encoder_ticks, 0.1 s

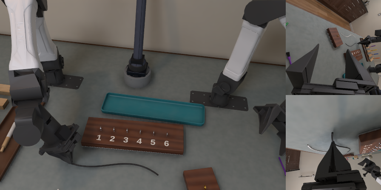R joints 19 16 112 32 60 -54, 398 -123 22, 11 57 -82, -98 20 1, 1. L joints -61 5 131 68 27 101, 315 405 125, 68 -60 -42, -33 -76 55, 75. Camera 799 140 702, -71 -10 -70, -16 99 2
2269,2226,3326,2415,2731,1438,1,1356,2107,3543,2819,2358,3191,75

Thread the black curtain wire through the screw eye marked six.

2249,2206,3265,2511,2674,1392,0,1356,2107,3543,2819,2358,3191,75
